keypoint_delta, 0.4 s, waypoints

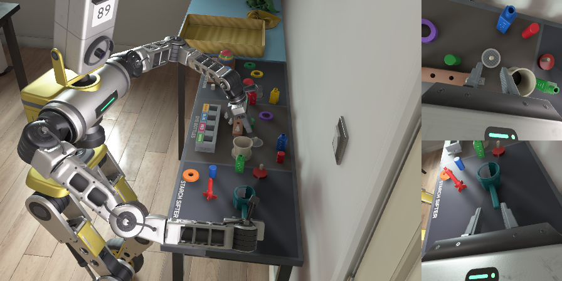R 138 957 833, 7 61 79, 100 0 -9, 40. L 192 942 1297, 42 90 -7, -15 0 -99, 40. Base. Camera 1022, 3 62 79, 100 -5 0

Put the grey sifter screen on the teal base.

R517536544488501496488501503 L530555496 B500500500
